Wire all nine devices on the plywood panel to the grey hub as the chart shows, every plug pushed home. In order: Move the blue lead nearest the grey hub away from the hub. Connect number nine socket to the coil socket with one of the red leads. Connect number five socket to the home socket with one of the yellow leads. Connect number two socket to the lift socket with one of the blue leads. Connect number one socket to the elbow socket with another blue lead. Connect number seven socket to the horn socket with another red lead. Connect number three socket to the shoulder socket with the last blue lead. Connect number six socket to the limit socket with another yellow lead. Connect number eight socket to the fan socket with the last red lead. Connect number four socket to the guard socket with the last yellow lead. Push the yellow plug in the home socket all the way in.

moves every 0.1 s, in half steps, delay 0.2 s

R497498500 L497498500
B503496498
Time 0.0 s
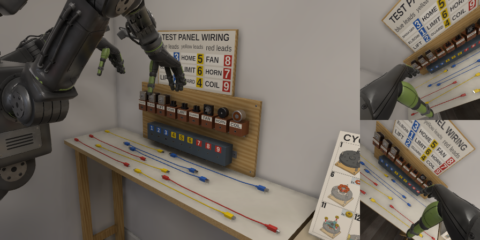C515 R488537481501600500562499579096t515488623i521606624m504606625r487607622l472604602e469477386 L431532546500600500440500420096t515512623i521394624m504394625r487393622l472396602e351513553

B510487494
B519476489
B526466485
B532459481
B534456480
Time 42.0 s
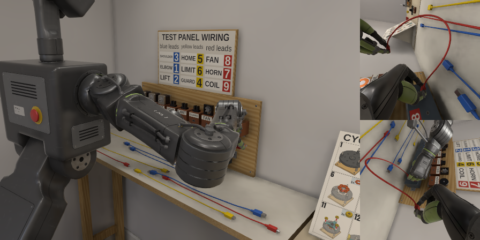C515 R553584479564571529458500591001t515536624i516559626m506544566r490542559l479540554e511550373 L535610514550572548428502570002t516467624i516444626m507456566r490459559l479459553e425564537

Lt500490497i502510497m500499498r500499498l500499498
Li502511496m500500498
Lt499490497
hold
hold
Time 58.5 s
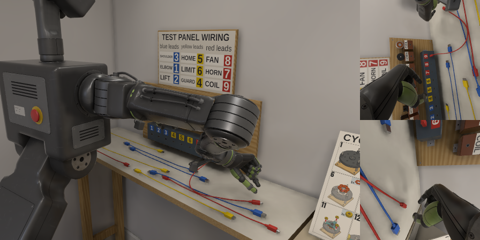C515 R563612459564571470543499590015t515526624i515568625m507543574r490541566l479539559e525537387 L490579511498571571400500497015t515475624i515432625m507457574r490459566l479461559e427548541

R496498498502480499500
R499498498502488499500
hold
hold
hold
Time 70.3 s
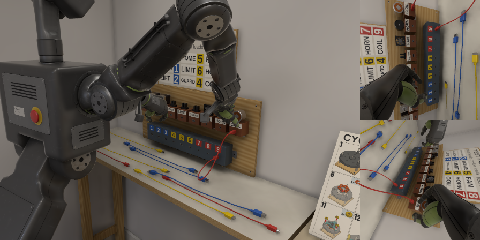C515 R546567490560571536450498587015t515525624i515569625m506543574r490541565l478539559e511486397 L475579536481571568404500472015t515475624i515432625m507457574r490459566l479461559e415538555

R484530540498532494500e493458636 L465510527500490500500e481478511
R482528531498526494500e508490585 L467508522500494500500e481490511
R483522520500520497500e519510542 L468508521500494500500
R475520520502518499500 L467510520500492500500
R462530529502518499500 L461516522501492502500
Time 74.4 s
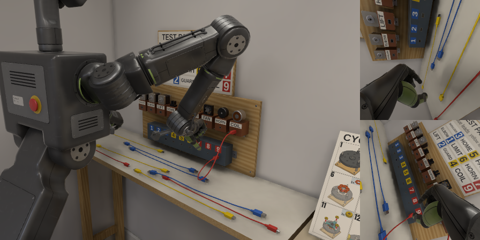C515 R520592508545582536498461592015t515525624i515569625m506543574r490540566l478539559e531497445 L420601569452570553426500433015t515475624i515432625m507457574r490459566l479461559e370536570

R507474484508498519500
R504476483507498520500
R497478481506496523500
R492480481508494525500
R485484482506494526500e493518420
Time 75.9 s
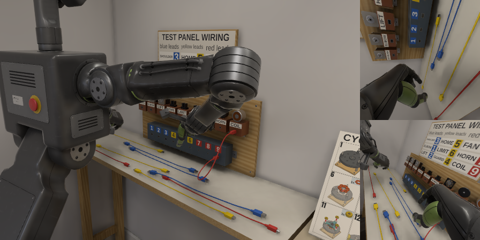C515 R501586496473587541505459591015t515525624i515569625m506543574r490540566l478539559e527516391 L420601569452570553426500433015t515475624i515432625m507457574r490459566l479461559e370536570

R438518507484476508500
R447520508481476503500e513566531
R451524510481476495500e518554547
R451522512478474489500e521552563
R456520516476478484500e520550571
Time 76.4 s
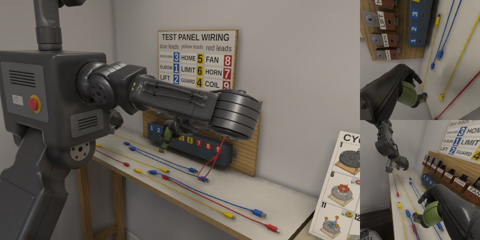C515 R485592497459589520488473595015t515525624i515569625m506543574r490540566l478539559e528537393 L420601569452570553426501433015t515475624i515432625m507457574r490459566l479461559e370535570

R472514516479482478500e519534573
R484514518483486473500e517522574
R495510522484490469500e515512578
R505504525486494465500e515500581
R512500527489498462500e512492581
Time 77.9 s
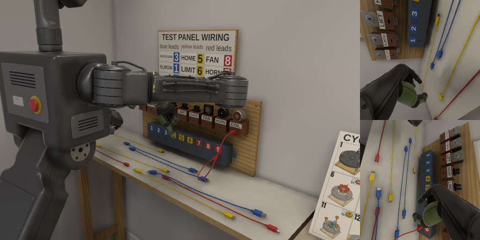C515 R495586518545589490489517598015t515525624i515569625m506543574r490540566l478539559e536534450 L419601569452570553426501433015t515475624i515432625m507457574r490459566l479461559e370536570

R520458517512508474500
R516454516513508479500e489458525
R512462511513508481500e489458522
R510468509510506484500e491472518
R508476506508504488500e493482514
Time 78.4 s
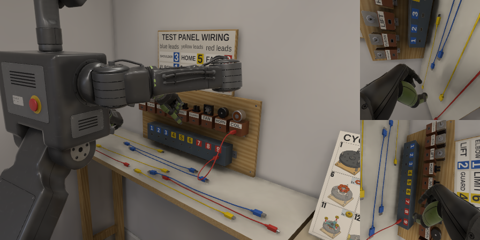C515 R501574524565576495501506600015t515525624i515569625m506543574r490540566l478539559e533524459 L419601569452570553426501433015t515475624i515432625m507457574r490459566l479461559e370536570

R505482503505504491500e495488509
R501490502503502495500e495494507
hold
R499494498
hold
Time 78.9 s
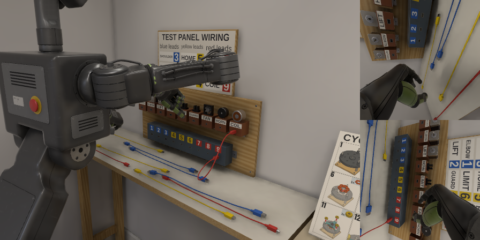C515 R503569526571570497505500600015t515525624i515569625m506543574r490540566l478539559e531519463 L419601569452570553426500433015t515475624i515432625m507457574r490459566l479461559e370536570

hold
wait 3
R499498496
hold
hold
hold
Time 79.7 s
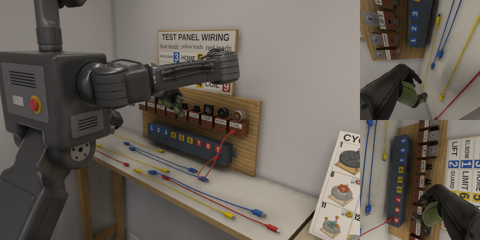C515 R503569526571570497505500600015t515525624i515569625m506543574r490540566l478539559e531519462 L419601569452570553426501433015t515475624i515432625m507457574r490459566l479461559e370536570

B500500509
B501500525
R499498498 B501500541
B501500547
B501500542
B501500526
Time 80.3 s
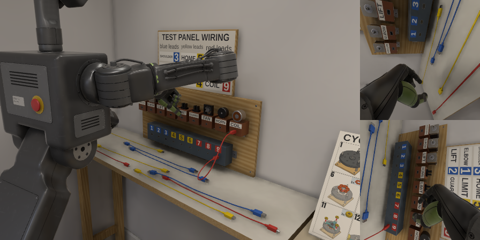C515 R499569532571571502498500600015t515525624i515569625m506543574r490540566l478539559e531519471 L412601569449570549431500428015t515475624i515432625m507457574r490459566l479461559e362536567

hold
hold
hold
hold
hold
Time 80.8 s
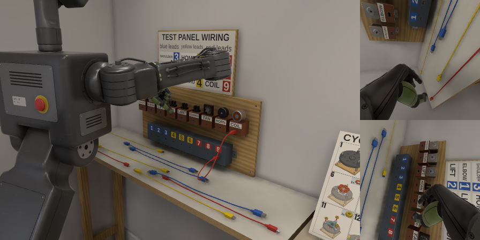C515 R491569540571570508489500599015t515525624i515569625m506543574r490540566l478539559e529519482 L402601570445570545437501422015t515475624i515432625m507457574r490459566l479461559e352536563

hold
R468514501501486497500t500504500i500496500 L493500544
R441532503502470496500 L488502589
R437546512502464496500t500504500i500496500 L485506607500502500500
R448554522502466496500t500504500i500496500 L487510606
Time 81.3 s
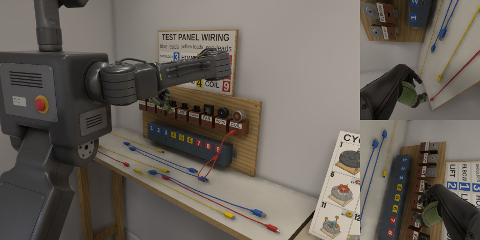C515 R489570540571570511485500599014t515526624i515568625m506543574r490540566l478539559e528519483 L402601573445570545437500422015t515475624i515432625m507457574r490459566l479461559e351535563

R458562532502466496500i500496500 L491514606502504499500
R465568539501466497500t499503500i500496500 L494518604
R476570545501466497500t499504500i500496500 L496520603501504497500e501502502
R485570549503466498500i500496500e498532501 L499518603e503500501
R496574551502470499500t500504500i500496500e499528498 L501516602500504500500e521510504
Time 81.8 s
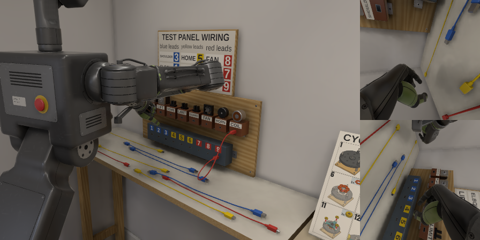C515 R475586549566567534454500589005t515532624i516562625m506543574r490540566l478539559e524529489 L398606603445570546436500423015t515475624i515432625m507457574r490459566l479461559e343533562

R505572555502472499500t501503499i501496499e501528497 L504510605502504499500e532510507
R513574553502474499500t501514495i502487495m500500498r500500498l501501498e500534496 L506516596502504499500e535516507
R515564545502478499500t500503499i500496499m500501500r500500499l501500500e500532496 L504510581e535518504
R511538531503484501500t501510497i502491497m500500498r500500498l500500499e499518498 L505500555
R508522514501490502500t500502500i500498500m500500497r500500497l501500497e499512498 L503502528
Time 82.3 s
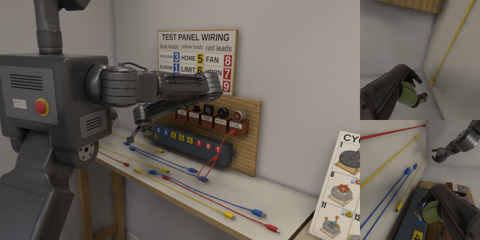C515 R474607564556565552431501573000t516540623i517553624m506543573r490540566l478539559e523538490 L399611631447570547434500425015t515475624i515432625m507457574r490459566l479461559e349536563

R504506507t500499500i500501500l501500497e501506497
Rt500498501i499502501m500500503r500500502l500500502 L499494503502502499500
Rt500501500i500499500m500500502r500500501l500500502
Rt501507498i501493498m500500499r500501500l500501500
Rt500498501i500502501m500500502r500500502l500500501
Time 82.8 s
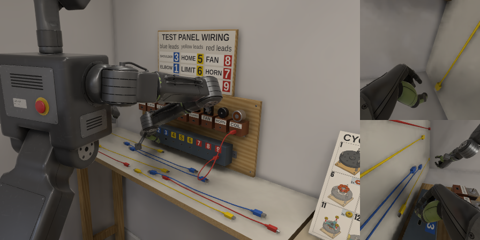C515 R475613569551564557425501567000t515540623i517554624m506543571r490540563l479539557e523541489 L399612640448570548433501426015t515475624i515432625m507457574r490459566l479461559e353537563

Rm500500502r500500502
R501498497
hold
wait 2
L502498496
L504498495
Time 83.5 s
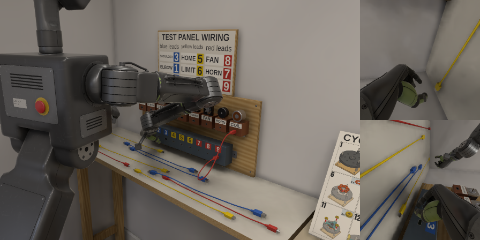C515 R475613569551564557426500567000t515538624i516556626m506543574r490540566l478539559e523541489 L399612640448570548433501426015t515475624i515432625m507457574r490459566l479461559e353537563

hold
hold
hold
R510524513502500499500
R517546525
R513544518
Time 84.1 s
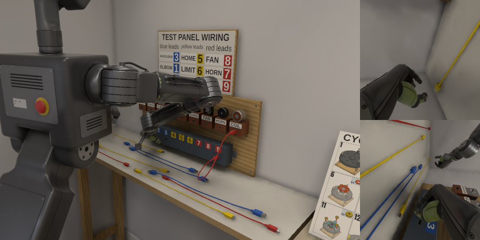C515 R475613569551564557426500567000t515538624i516556626m506543574r490540566l478539559e523541489 L400612640448570548433501426015t515475624i515432625m507457574r490459566l479461559e353537563

R504530507
R498514497 L500496496
R495504491
R493500488
R489498486
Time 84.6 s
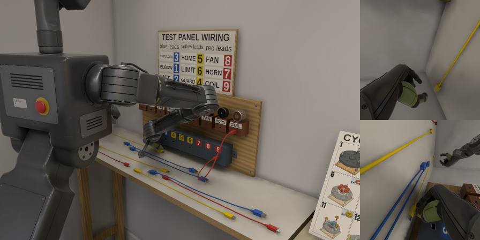C515 R478623573552564557426500567000t514538624i516556626m506543574r490540566l478539559e521549490 L400612640448570548433501426015t515475624i515432625m507457574r490459566l479461559e353537563

R487498482
R488498484t502500500
hold
R498490497
R502464499
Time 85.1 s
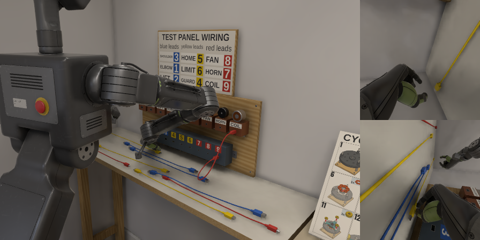C515 R475623570552564557426500567000t514538624i516556626m506543574r490540566l478539559e521550489 L400612640448570548433501426015t515475624i515432625m507457574r490459566l479461559e353537563

R504442502e510458505
R503456501e505464509
Rt499500500e502486503
R500494500 L500494500500500500500
R500498500
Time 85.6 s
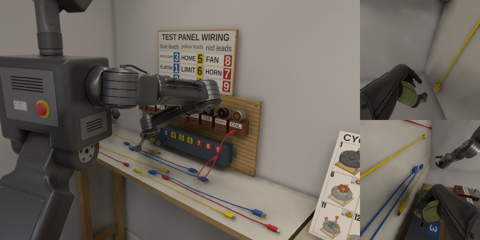C515 R475615570552564557426500567000t516538624i516556626m506543574r490540566l478539559e523543490 L400612640448570548433501426015t515475624i515432625m507457574r490459566l479461559e353538563

hold
hold
R498496497500516500500t500488500i499512500
R498496497501532502500t500487500
R496496498501536502500t500490500
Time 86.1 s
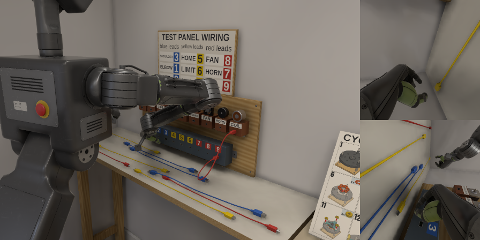C515 R475615570552564557426500567000t515538624i516556626m506543574r490540566l478539559e523543490 L400612640448571548433501426015t515475624i515432625m507457574r490459566l479461559e353538563

R496494498501538502500
R496494498501538502500
R499496498499536503500e464516529
R499496498501536502500
R499494498501538502500
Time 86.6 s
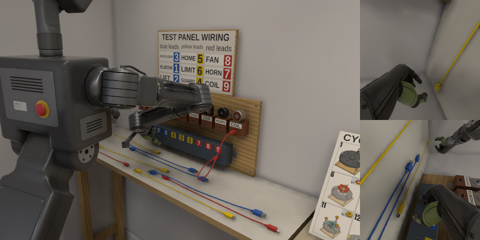C515 R475614569566565538452498588015t515526624i516567626m506544574r490540566l478539559e515549496 L400612640448571548433501426015t515475624i515432625m507457574r490459566l479461559e353538563

R499494498499538503500
R499494498501536502500
R499496498501536502500e461512524
R499494498501536502500
R499492498501536502500
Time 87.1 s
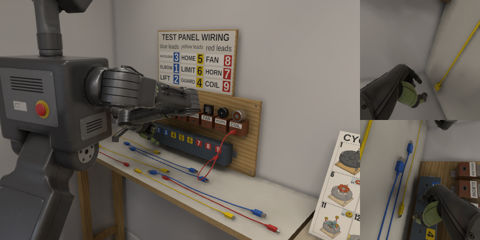C515 R475613568573567513485497599015t515525624i516568626m506544574r490540566l478539559e506554502 L400612640448571548433501426015t515475624i515432625m507457574r490459566l479461559e353538563

R501496497499536503500
R502496499499536503500
R502494499501538502500
R501494497501538502500
R501496497499536503500
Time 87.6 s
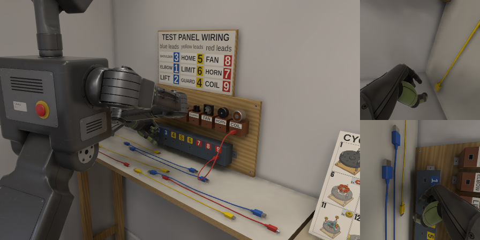C515 R475612568571569487521498598015t515525624i516568626m506544574r490540566l478539559e495557507 L400612640448571548433501426015t515475624i515432625m507457574r490459566l479461559e353538563

R502496499501536502500e460500515
R503494498501536502500
R503494498501532502500
R502496496499528503500
R501496497500520500500
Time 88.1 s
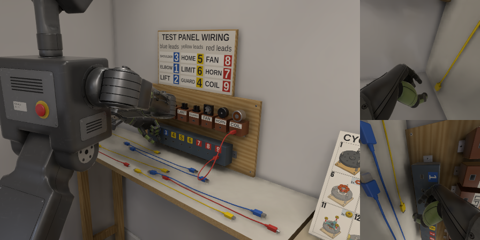C515 R475612567561570463554498584015t515525624i516568626m506544574r490540566l478539559e485559511 L400612640448571548433501426015t515475624i515432625m507457574r490459566l479461559e353538563

R502496499500510500500
R501498497500504500500
hold
hold
hold
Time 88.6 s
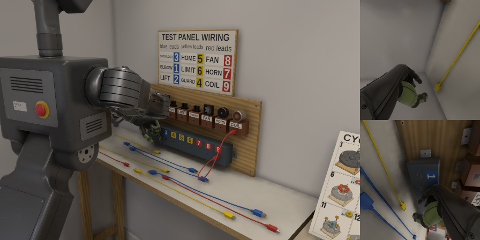C515 R474612566553571453567499574015t515525624i516568626m506544574r490540566l478539559e480559512 L400612640448571548433501426015t515475624i515432625m507457574r490459566l479461559e353538564

hold
hold
hold
R503496498
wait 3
R501524497501502502500e493522500 L498524492
R500550496501504502500e485534495 L496548489500498500500
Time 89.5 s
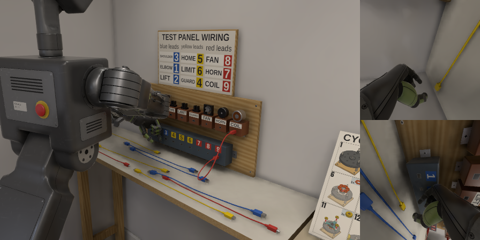C515 R475611566553571453567499574015t515525624i516568626m506544574r490540566l478539559e480559512 L400612640448571548433501426015t515475624i515432625m507457574r490459566l479461559e353538564

R500550496e481528495 L495550491
R499534498 L500532496
R501528497501500502500 L501526495
R502520496 L501518497
R501508497 L501506497
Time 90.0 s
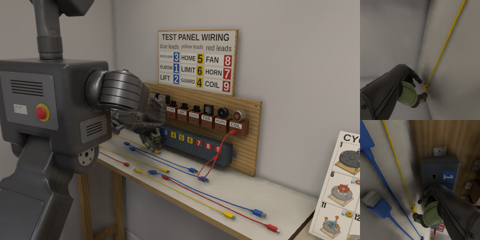C515 R474622566552571452568499573015t515525624i516568626m506544574r490540566l478539559e476565511 L399623638447571547434501425015t515475624i515432625m507457574r490459566l479461559e354545563

hold
Ri500501500
Lt501499500
Rt501506500i500494500 Lt501495499i500504499m500500499r500500499l500500499
R500498496 L499498498t502489498i501510498m500500497r500500497l500500497
R500496496i501493500 L499494498t502483496i502515496
R500496496t501505500i501492500 Lt502486496i502513496m500500497r500500497l501500497
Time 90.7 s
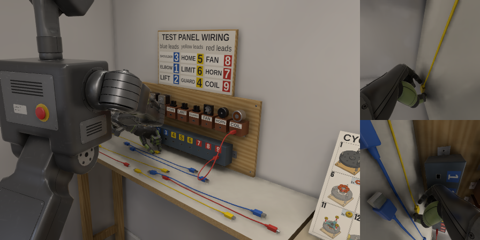C515 R474624566551571453568499573014t514526624i515567626m506543574r490540566l478539559e475566511 L399624638447570547434501425014t514473624i515432625m507457574r490459566l479461559e355547563

Rt500504500i501493500 Lt501491498i501508498m500500497r500500497
Rt500502500i501496499 Lt500497500i500503500m500500497r500500497l501499498
Rt500506498i501492497 Lt500499500i500502500m500500497r500500497l500500498
Rt501512496i502487495m500500497r500500497l501500498 Lt500497499i500504499m500500497r500500497l500500498
Rt501509497i501492497 Lt501496499m500500497l500500498
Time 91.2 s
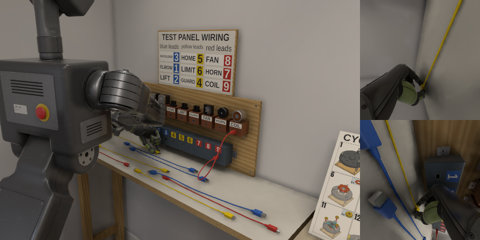C515 R474624566551572453568499573005t515532625i516560627m506543574r490540566l478539559e476566511 L399624638447571547434501425003t515466623i516439624m507457569r490460561l479460555e354546563

R501492497m500500497r500500497l501501497 L500492496r499499498
R496468493m500500497r500500497 L497470490m500499498l500499499
R492444486500498500500t501508498m500500497l500500498 L497444483500502500500
R496436465500486500500m500500497r500500497l500500498e555448507 L508422470500512500500t500496499r500499499l500499499e465450500
R501442443500474500500t501509498i501491498m500500497l500500498e578420505 L518414456501522502500t500495499i501505499e458442497
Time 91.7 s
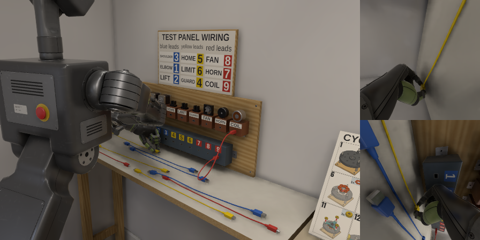C515 R474621566551572453568500573004t515532624i516559625m506544570r490540562l479540556e477565511 L398622638447571547434501425004t515466623i516439624m507456565r490459558l479460552e353545563

R512450430500468500500t501511497i502489497m500500497r500501497l500501498e580424494 L526414450501528502500t500493498i501507498m500499499r500499499
R513458429498466501500t501512496i502488496m500500497l500501498e572436485 L531418447498530501500t500491498i501509498r500499499
R515466440498464501500t501514496i502486495m500500497r500501498l500501498e560438483 L533428443498532501500t501490497i502510497
R516474453498464501500t502515495i503484494e551444481 L537442441498532501500t501488496i502512496r500499499
R518482468500464500500t502517494i503483493m500501498r499501499l500501499 L539456437500530500500t501487495i502513495
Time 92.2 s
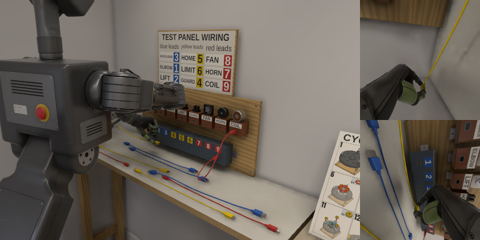C515 R474606552561572467548499587004t515533624i516558626m507544566r490541558l479541553e496548510 L404600627458570557420501440004t515466623i516439624m507455563r490458557l478459551e341530561

R522490478500464500500t502515495i502486495 L544464434500528500500
R524496486498464501500t501509497i501491497r500501499 L548472432500528500500t501486495i502514495
R527500491498464501500t501508498i501493498r500501499 L550478428498530501500t502488497i502511497l500499500
R526502493500464500500 L553480429498528501500t501494499i501506499
R526500493501464502500i501492497 L555482428500528500500t501496499i501505499e516484504
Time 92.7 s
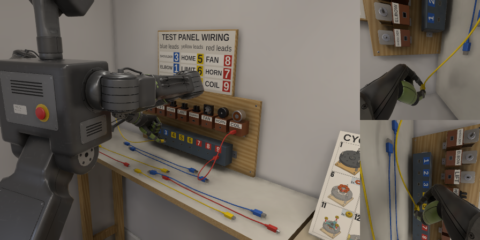C515 R480602545569572491515499599004t515532624i516558626m507545563r490542556l478542551e510537503 L416588610476570567406501466003t514465623i516440624m507455563r490457556l478459551e336524559

R526502493501462502500m500500501 L556486427500528500500e529484506
R529502494501462502500 L559486427500526500500
R529504494501464502500t502511497i502490497 L561488431500526500500t501494498i501507498l500501500
R526504496501464502500t502513496i502488496m500500499 L562490432500528500500
R523506496501462502500t502514495i502487495e546508426 L560496433498528501500
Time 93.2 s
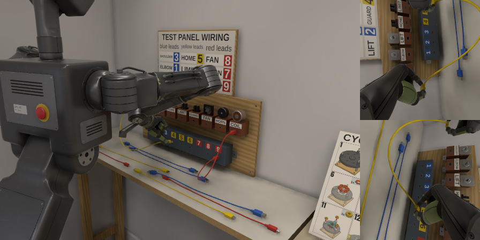C515 R487603545568572516479499598005t515532624i516558625m507545563r490543556l478542551e524532490 L432584591494571571400500492004t514466624i516439625m507455563r490457556l478458551e341521560

R523508496503462501500t502516495i502485495e549526415 L558498437498526501500
R523510496503464501500t502517495i503483494e541522417 L558500442499528498500
R521510497501464502500e530520421 L558504444499528498500e543498505
R520508498501466502500 L552504450500526500500
R517508497501470502500t502517494 L544502460500524500500
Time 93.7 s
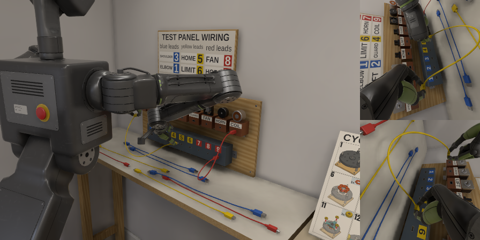C515 R494606545558572539446498584004t515533624i516558626m507545563r490543556l478542551e536534469 L450584574513571569402500518004t515466623i516439625m507455563r490457556l478459551e352520562

R509506499500480500500 L528504474499516498500
R504502500500490500500t501512496i501488496 L514500485499508498500
R499500498t501507498i501492497 L503500493
R497498499500498500500 L499498498500502500500
Rm500500501
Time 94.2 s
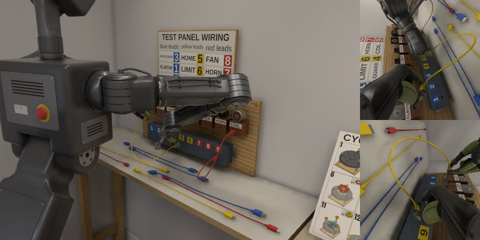C515 R498608545547572551428498570004t515533624i516559626m507545563r490543556l478542551e539535458 L462585564525571566407500536004t515466623i516439625m507455563r490457556l478459551e361520563

Ri501492498
hold
hold
hold
hold
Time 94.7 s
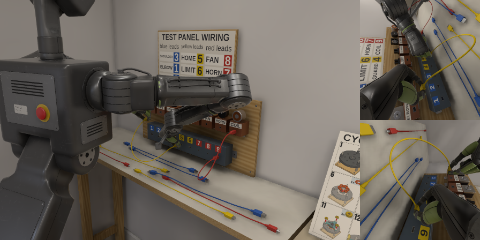C515 R498608545546572551428497569004t515532624i516559626m507545563r490543556l478542551e539535458 L462585564526571565407500537004t515466623i516439625m507455563r490457556l478459551e361520563

R496498500 L495498499
hold
hold
hold
hold
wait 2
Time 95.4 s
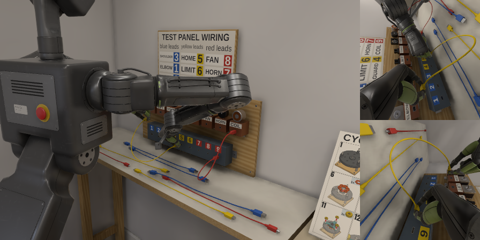C515 R497608546547572551428497569004t515532624i516559626m507545563r490543556l478542551e539535458 L461585564526571565407500536004t515466623i516439625m507455563r490457556l478459551e361520563

R499500505500496500500 L497498499
R500502512502492499500
R500502512
R502502511
R501502509
R501500506
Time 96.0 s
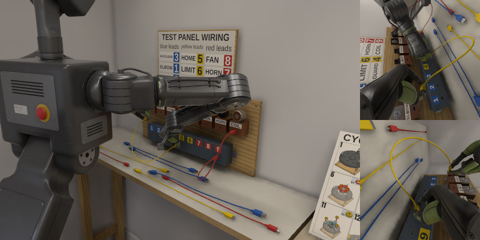C515 R498609548545571554425497566004t515532624i516559626m507545563r490543556l478542551e539535459 L461585564526571565407500536004t515466623i516439625m507455563r490457556l478459551e361520563

R504498507
R506498506t500508498i502491497
R505498504t499510497i502489496
Rt499512496i502488495
Rt499514495i502486495m500500499
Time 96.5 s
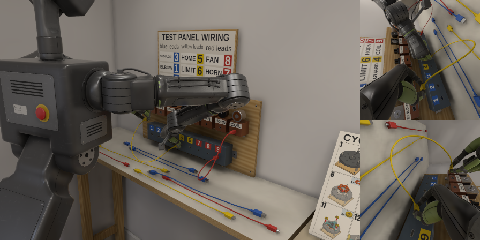C515 R498610549545572553425497566004t517532624i516559626m507545563r490543556l478542551e539535460 L461585564526571565407500536004t515466623i516439625m507455563r490457556l478459551e361520563

Rt499515495i502485495
Rt499517495i503483494
hold
hold
hold
